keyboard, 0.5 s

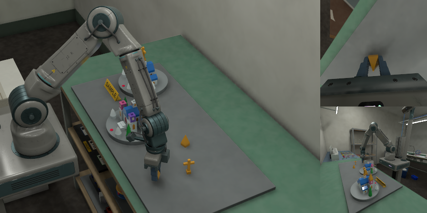R -16 1188 1169, 0 100 0, 28 0 96, 24. Base. Camera 2052, 0 61 79, 100 0 0

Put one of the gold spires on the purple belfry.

> a27 r65 w71 q14 x24
